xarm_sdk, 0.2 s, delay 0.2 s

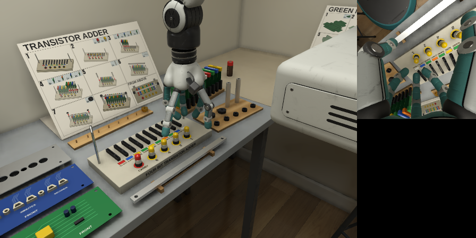R 473 59 93, 0 0 -100, 100 6 0, 60, tips 0 -73 146, 111 -36 130, 12 16 147, -12 16 147, -26 -9 150. Base. Camera 29 490 441, 64 -58 -50, -69 -72 -4
arm.set_servo_cartesian([473.5, 58.9, 93.5, -179.8, 0.0, 93.2])
arm.set_gripper_position(322)
arm.move_thumb(0.0, -73.4, 146.5)
arm.move_index(110.9, -36.0, 129.7)
arm.move_middle(12.1, 16.4, 146.8)
arm.move_ring(-11.9, 16.0, 146.6)
arm.move_little(-25.9, -8.6, 149.8)
base.move(0.0, 0.0, 0.0)

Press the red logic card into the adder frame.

arm.set_servo_cartesian([496.7, 27.2, 167.9, -179.9, -0.4, 93.7])
arm.set_gripper_position(321)
arm.move_thumb(0.0, -73.5, 146.4)
arm.move_index(111.7, -36.2, 129.0)
arm.move_middle(12.0, 16.4, 146.8)
arm.move_ring(-11.7, 16.0, 146.6)
arm.move_little(5.0, 1.4, 131.7)
base.move(-0.1, 0.0, 0.0)
